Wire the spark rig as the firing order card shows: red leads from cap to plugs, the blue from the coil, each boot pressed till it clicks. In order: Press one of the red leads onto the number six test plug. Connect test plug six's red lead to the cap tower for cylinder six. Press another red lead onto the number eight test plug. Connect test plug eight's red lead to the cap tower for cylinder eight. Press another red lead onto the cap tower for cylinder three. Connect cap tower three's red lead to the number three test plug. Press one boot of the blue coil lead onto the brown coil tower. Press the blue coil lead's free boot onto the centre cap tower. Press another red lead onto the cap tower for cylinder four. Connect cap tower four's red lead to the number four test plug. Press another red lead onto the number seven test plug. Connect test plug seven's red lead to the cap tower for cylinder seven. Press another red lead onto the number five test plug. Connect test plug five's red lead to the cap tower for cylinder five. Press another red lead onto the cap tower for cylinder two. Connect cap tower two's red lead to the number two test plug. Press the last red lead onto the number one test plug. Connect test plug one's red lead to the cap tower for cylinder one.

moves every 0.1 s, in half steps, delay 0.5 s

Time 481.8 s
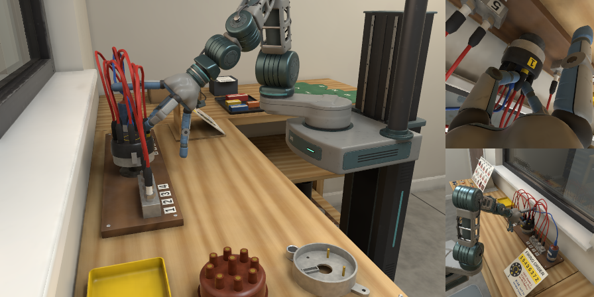C521 R451570478427563472522483404010t500486656i619500643m500516657r381500642e533485539

R512504503m500503502r501500500
R524502504t500494503r502500502
R535500503t500499500m500500501r503500503
R550498503t500503498m500499499
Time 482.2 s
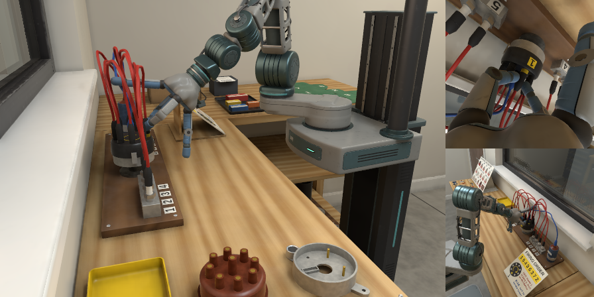C521 R451570478427563472522483404011t500486656i624500638m500516657r371500633e533485539

R561498502t500504498r502500502
R567498501t500503499m500499499e526502521
R567498501r502500502e527504520
R559496503
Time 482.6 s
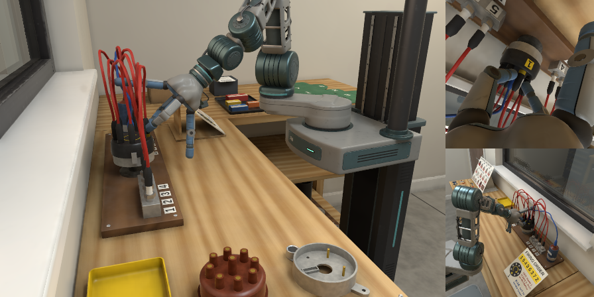C521 R454570479427563472523483404020t500479659i624500638m500518658r373500635e534485540

R544496499
R523498498
hold
hold
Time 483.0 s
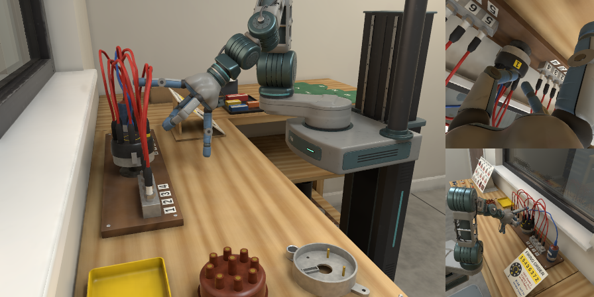C521 R466570479428563472523483404015t500483658i624500638m500517657r375500637e538484544

hold
hold
R522494505t500494500m500506500
R545484510499502498500t500489500m500511500
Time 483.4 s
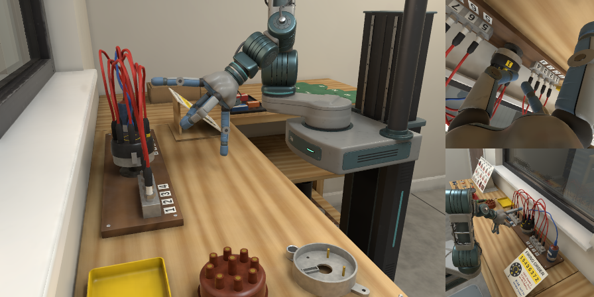C521 R475569479427563472523483404015t500483657i624500638m500517657r376500638e542484546

R556468520496508495500
R550456530494518492500
R530444539486532485500
R509434542478544477500
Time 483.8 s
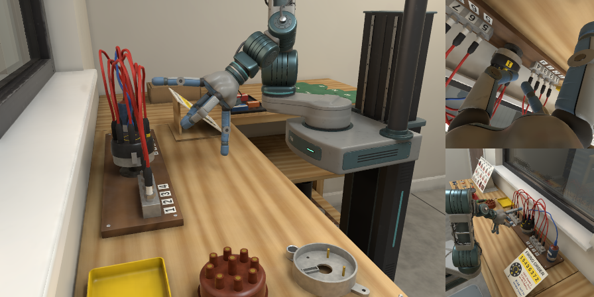C521 R475569479428563472523483404015t500483657i624500638m500517657r376500638e542484546

R499430545470546474500
R496432546465544479500
R496440542468536489500
R498452532475526494500
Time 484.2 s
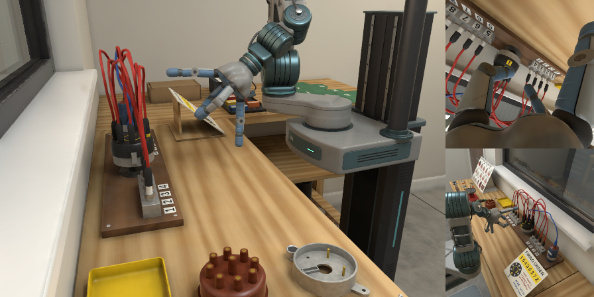C521 R486563483428564474516479403035t500473657i624500638m500527658r376500638e543483554

R499472516486514498500
R499490507
hold
hold
